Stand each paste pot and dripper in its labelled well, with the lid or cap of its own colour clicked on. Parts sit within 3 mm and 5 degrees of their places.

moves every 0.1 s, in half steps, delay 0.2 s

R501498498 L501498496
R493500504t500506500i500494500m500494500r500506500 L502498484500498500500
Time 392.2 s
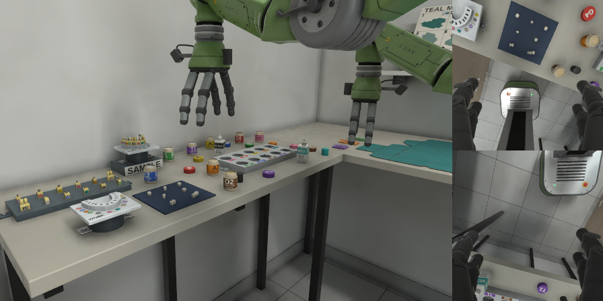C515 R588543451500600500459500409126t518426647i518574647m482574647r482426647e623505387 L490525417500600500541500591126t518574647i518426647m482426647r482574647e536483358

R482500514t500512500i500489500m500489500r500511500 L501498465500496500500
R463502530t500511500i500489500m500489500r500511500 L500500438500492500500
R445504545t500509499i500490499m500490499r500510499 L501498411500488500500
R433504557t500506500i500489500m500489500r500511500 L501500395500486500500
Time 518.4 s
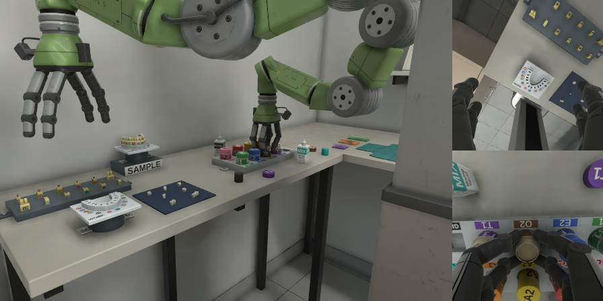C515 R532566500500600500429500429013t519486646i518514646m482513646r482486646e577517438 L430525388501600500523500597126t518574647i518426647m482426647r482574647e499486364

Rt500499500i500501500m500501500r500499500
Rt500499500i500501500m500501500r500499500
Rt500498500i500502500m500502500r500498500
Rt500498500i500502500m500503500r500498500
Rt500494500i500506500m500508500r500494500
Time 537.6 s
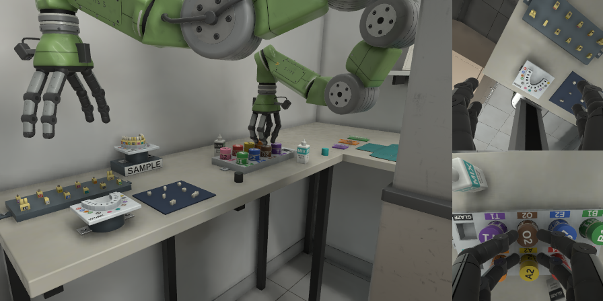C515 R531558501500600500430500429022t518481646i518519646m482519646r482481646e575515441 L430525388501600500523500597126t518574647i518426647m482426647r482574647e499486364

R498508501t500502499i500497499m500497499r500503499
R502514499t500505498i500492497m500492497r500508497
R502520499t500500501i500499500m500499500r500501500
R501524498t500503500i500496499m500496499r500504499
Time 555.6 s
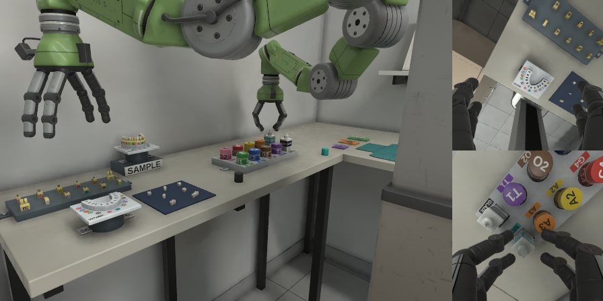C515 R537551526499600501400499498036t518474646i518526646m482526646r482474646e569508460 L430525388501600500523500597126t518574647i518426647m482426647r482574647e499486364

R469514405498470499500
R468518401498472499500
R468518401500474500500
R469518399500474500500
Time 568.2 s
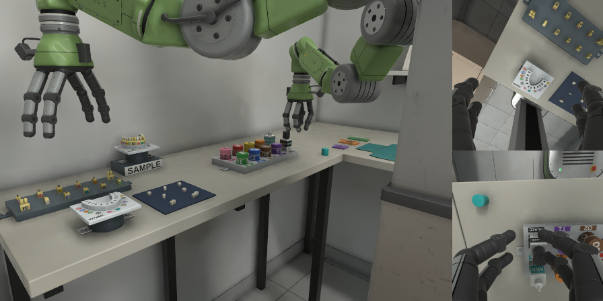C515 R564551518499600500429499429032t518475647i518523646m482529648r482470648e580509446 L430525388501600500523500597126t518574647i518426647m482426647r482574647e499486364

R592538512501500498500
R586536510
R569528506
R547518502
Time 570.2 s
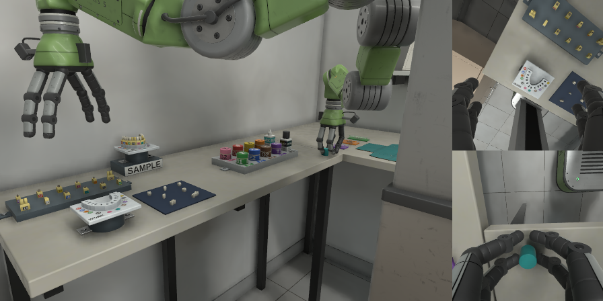C515 R593572521500600500429500429003t518490643i518508642m482517646r482482646e586514445 L430525388501600500523500597126t518574647i518426647m482426647r482574647e499486364

hold
hold
R499498498
hold
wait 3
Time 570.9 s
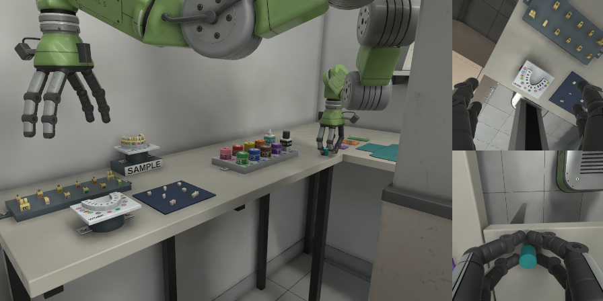C515 R593571521500600500429500429000t518491643i518506641m482517646r482482646e585514445 L430525388501600500523500597126t518574647i518426647m482426647r482574647e499486364

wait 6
R501482498
R496460499
R479438503
R459428506
R437436510
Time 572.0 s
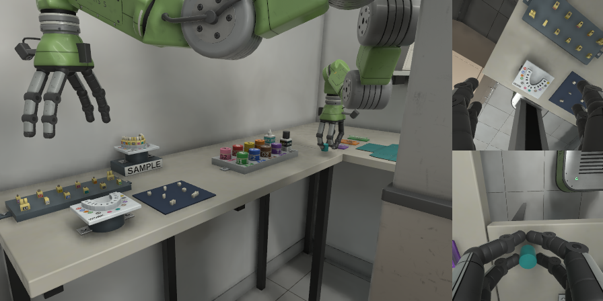C515 R592566521500600500429500429000t518491643i518506641m482517646r482482646e585513445 L430525388501600500523500597126t518574647i518426647m482426647r482574647e499486364

R418452512
R405464514
R403472516
R403476516
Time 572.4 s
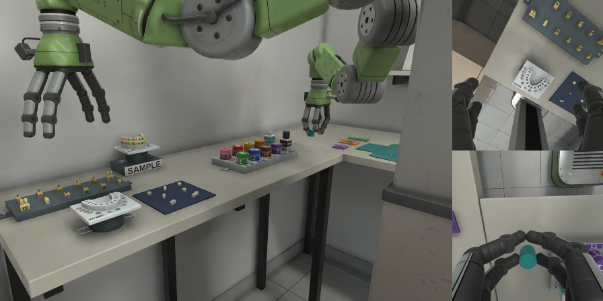C515 R577553524500600500429500429000t518491643i518506641m482517646r482482646e583510449 L430525388501600500523500597126t518574647i518426647m482426647r482574647e499486364

R403478516
R405478514
R412480512
R436494508
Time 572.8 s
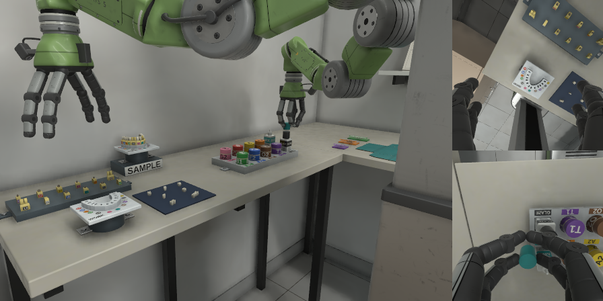C515 R555549528501600500429500429000t518491643i518506641m482517646r482482646e577507456 L430525388501600500523500597126t518574647i518426647m482426647r482574647e499486364

R464508505
R487510503
hold
R502498499
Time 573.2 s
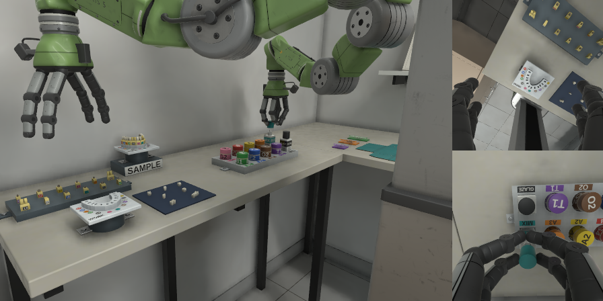C515 R543548530500600500429500429000t518491643i518506641m482517646r482482646e571505461 L430525388501600500523500597126t518574647i518426647m482426647r482574647e499486364

hold
hold
hold
hold
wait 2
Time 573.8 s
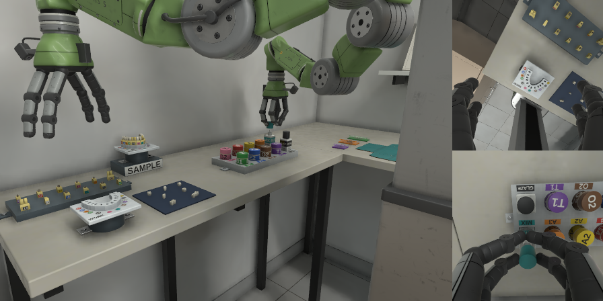C515 R542549530500600500429500429000t518491643i518506641m482517646r482482646e571506461 L430525388501600500523500597126t518574647i518426647m482426647r482574647e499486364

hold
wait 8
R502508499
R504516499
R504526499
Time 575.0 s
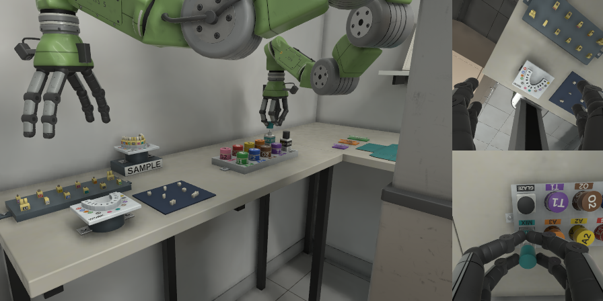C515 R543549530500600500429500429000t518491643i518506641m482517646r482482646e571506461 L430525388501600500523500597126t518574647i518426647m482426647r482574647e499486364

R502528499
R501520498
R501510498i500500501m500487495
Rt500497501i500504502m500491497r500509497
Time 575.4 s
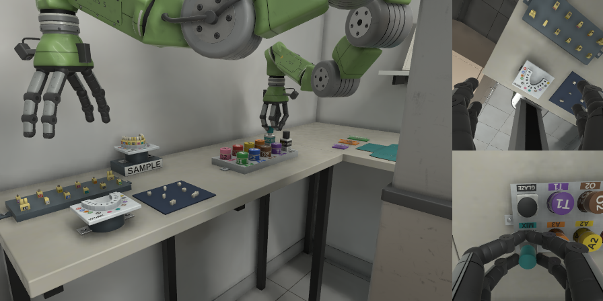C515 R543554530500600500429500429000t518491643i518506641m482517646r482482646e571507460 L430525388501600500523500597126t518574647i518426647m482426647r482574647e499486364

Rt500491503i500512504m500500499r500501500
Rt500487503i500516504m500505501r500495501
Rt500489502i500514503m500506501r500494501
Rt500494501m500506501r500494501
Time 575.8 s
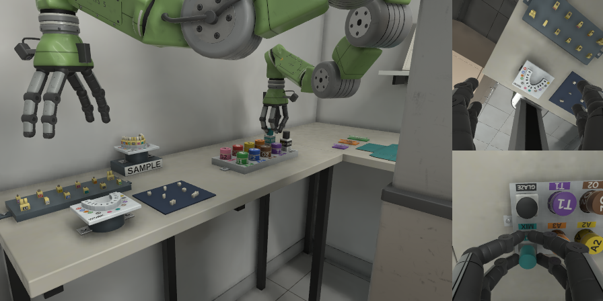C515 R543555530500600500429500429007t518487644i518510643m482518646r482482646e571508460 L430525388501600500523500597126t518574647i518426647m482426647r482574647e499486364

Rm500503501r500497501
R502498499m500501500
Rr500501500
hold
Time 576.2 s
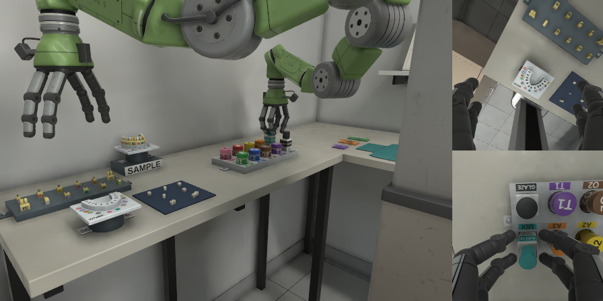C515 R543555530500600500429500429031t518477646i518523646m482524647r482476647e571508460 L430525388501600500523500597126t518574647i518426647m482426647r482574647e499486364

hold
R501478498
R501460498t500502500i500498500m500497500r500504500
R501468498t500504500i500495500m500495500r500506500
Rt500504500
R501498498t500504500i500495500m500495500r500506500
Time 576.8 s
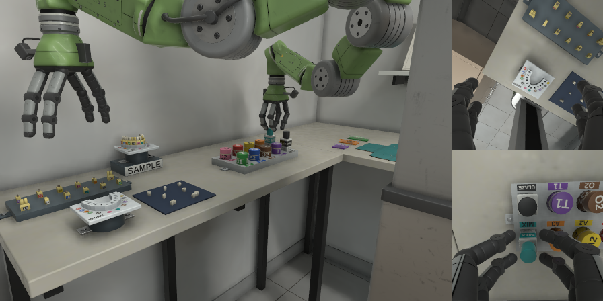C515 R543551530500600500429500429030t518477646i518523646m482523647r482477647e571507460 L430525388501600500523500597126t518574647i518426647m482426647r482574647e499486364

Rt500504500i500495500m500495500r500506500
Rt500504500i500495500m500495500r500506500
Rt500504500i500495500m500495500r500506499
Rt500504500i500495500m500495500
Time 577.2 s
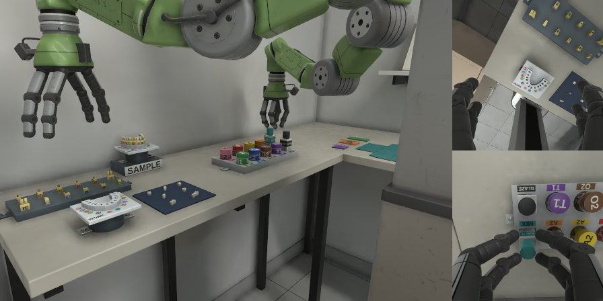C515 R543550530500600500429500429019t518482646i518517646m482517647r482484647e571506461 L430525388501600500523500597126t518574647i518426647m482426647r482574647e499486364

Rt500504500i500496500m500495500r500502500
Rt500501499i500498499m500498499r500503499
Rt500505498i500493497m500493497r500508497
Rt500501500i500499500m500499500r500501500
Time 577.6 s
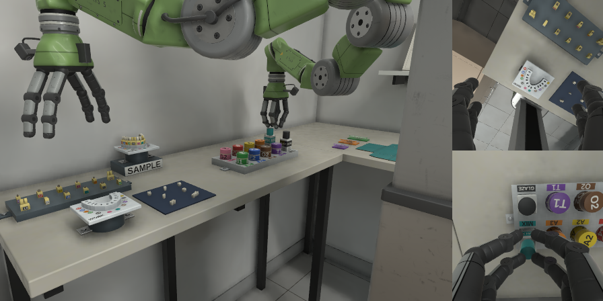C515 R543550530500600500429500429008t518487646i518512647m482512647r482490646e571506461 L430525388501600500523500597126t518574647i518426647m482426647r482574647e499486364

Rt500504499i500495498m500494498r500504498
Rt500506498i500491496m500490496r500508496
R501500498t500500501i500502501m500502501r500497501
R501512498t500499501i500500501m500499500r500501500
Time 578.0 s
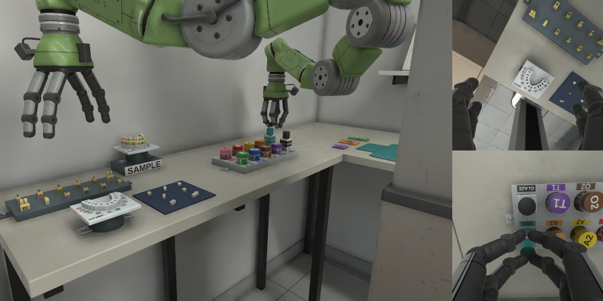C515 R543550530500600500429500429002t518490645i518508645m482508645r482493645e571506461 L430525388501600500523500597126t518574647i518426647m482426647r482574647e499486364

R502524499t500499500m500498500
R502524499t500499501i500503501m500502501r500497501
R503528497m500503502r500496502
R503528497m500504503
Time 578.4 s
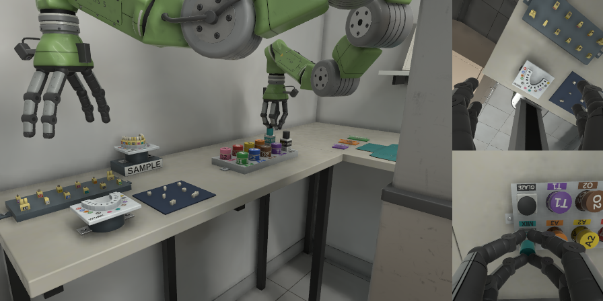C515 R543551530499600501429500429000t518491646i518507645m482507645r482493645e571507460 L430525388501600500523500597126t518574647i518426647m482426647r482574647e499486364

Rm500505503r500495503
Rm500506504r500495504
Rr500494504
R502524499m500507505
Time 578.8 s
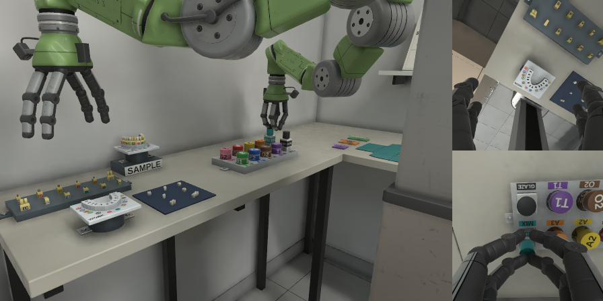C515 R543552530499600502429501429004t518490647i518510646m482507644r482493644e571507460 L430525387501600500523500597126t518574647i518426647m482426647r482574647e499486364

R502506499r500493505
R503488497t500497500i500503501m500512505r500489505
R503472497t500491500i500509501m500520504r500482504
R507460489t500486500i500514500m500521500r500480500
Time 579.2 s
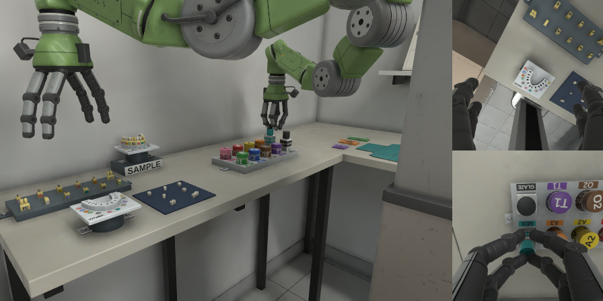C515 R543551530499600501429500429004t518490647i518510646m482508647r482491647e571507460 L430525387501600500523500597126t518574647i518426647m482426647r482574647e499486364

R516452465t500483500i500517500m500515498r500485498
R523454444t500485500i500516500m500510498r500489498
R523466444m500504498r500495498
R518480457m500502499
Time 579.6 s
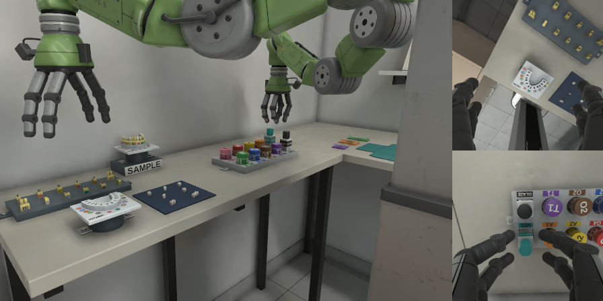C515 R545543526500600500429500429036t518474647i518525647m482530648r482471648e572505458 L430525388501600500523500597126t518574647i518426647m482426647r482574647e499486364

R509492480
hold
hold
hold
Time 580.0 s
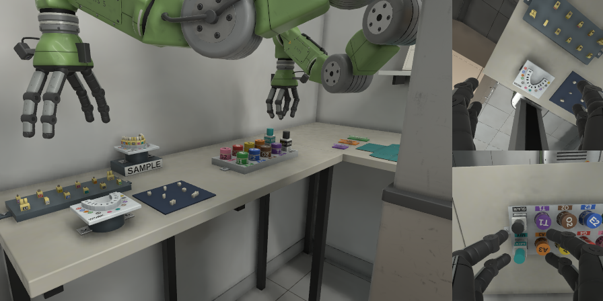C515 R548539518500600501429500429050t518467647i518533647m482533647r482467646e575504451 L430525387501600500523500597126t518574647i518426647m482426647r482574647e499486364

hold
hold
hold
hold
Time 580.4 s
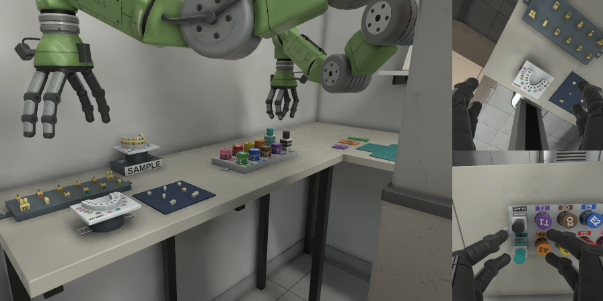C515 R548539519500600500429500429050t518467647i518533647m482533647r482467646e575504451 L430525388501600500523500597126t518574647i518426647m482426647r482574647e499486364

R501500498
hold
hold
hold
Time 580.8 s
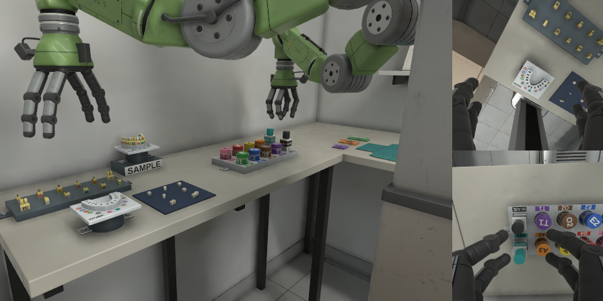C515 R548539518500600500429500429050t518467647i518533647m482533647r482467646e575504451 L430525388501600500523500597126t518574647i518426647m482426647r482574647e499486364

hold
hold
hold
hold
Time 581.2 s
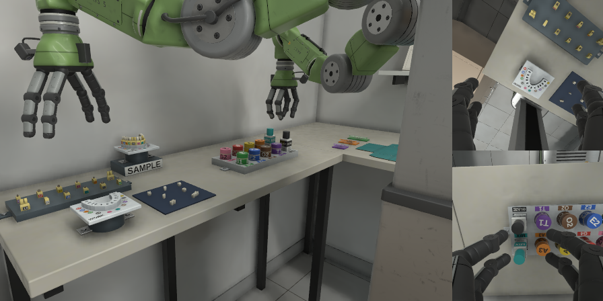C515 R548539518500600500429500429050t518467647i518533647m482533647r482467646e575504451 L430525388501600500523500597126t518574647i518426647m482426647r482574647e499486364

hold
hold
hold
hold
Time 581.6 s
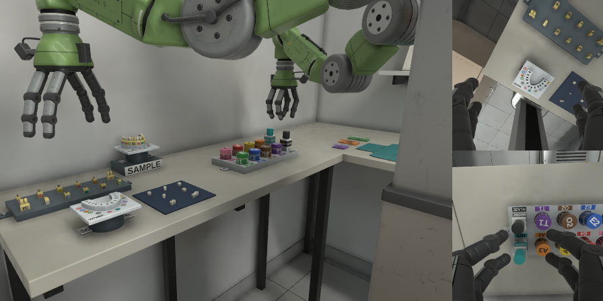C515 R548539518500600500429500429050t518467647i518533647m482533647r482467646e575504451 L430525388501600500523500597126t518574647i518426647m482426647r482574647e499486364

done
